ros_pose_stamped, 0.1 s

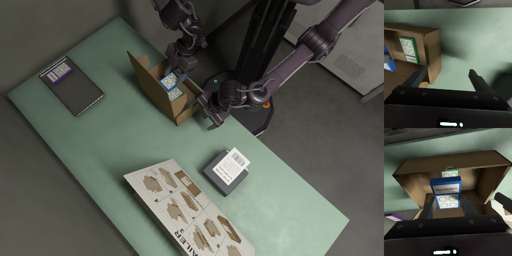R 369 -224 111, 44 -16 -88, 34 94 0, 55. L 447 -62 86, 12 -34 -93, 36 89 -28, 100. Base. Camera 768 60 902, -30 -15 -94, -47 88 1
right_pose: {position: {x: 0.3688, y: -0.2243, z: 0.1106}, orientation: {x: 0.169, y: 0.956, z: -0.042, w: 0.238}}
right_gripper: {position: 0.0551}
left_pose: {position: {x: 0.4475, y: -0.0617, z: 0.0865}, orientation: {x: 0.170, y: 0.968, z: -0.160, w: 0.091}}
left_gripper: {position: 0.1001}
base: {forward: 0.0000, left: 0.0000, turn_left: 0.000}

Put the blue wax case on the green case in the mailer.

right_pose: {position: {x: 0.3725, y: -0.2236, z: 0.1088}, orientation: {x: 0.169, y: 0.956, z: -0.041, w: 0.238}}
right_gripper: {position: 0.0522}
left_pose: {position: {x: 0.4474, y: -0.0618, z: 0.0867}, orientation: {x: 0.170, y: 0.968, z: -0.160, w: 0.092}}
base: {forward: 0.0000, left: 0.0000, turn_left: 0.001}
